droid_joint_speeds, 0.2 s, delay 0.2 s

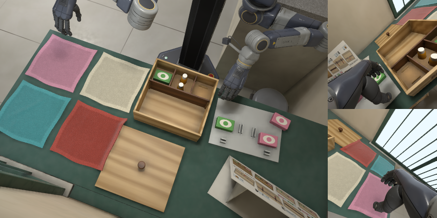R joints -7 105 75 98 -70 -103 -86, 439 -431 243, 0 0 -100, 100 0 0, 62, tips 15 8 125, 21 85 125, 4 86 125, -12 86 122, -28 89 109. L joints 83 94 -79 135 72 -71 52, 378 235 147, 0 0 -100, -100 8 0, 61, tips 15 -9 124, 21 -85 125, 4 -85 125, -13 -86 122, -27 -88 109. Torso joints 506. Base. Camera 949 132 1130, -35 -9 -93, -40 91 7

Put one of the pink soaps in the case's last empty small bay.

[-0.01, -0.03, 0.04, 0.03, 0.03, 0.03, -0.03, 0.35, 0.000, 0.000, 0.000, 0.000, 0.000, 0.000, 0.000, 0.000, 0.000, 0.000, 0.000, 0.000, 0.000, 0.000, 0.000, 0.66, -0.23, -0.06, -0.41, 0.42, 0.17, -1.26, 0.34, -0.002, 0.006, 0.000, 0.000, 0.000, 0.000, 0.000, 0.000, 0.000, 0.000, -0.008, 0.000, 0.000, -0.005, 0.000, 0.019, 0.000, 0.000, 0.00]
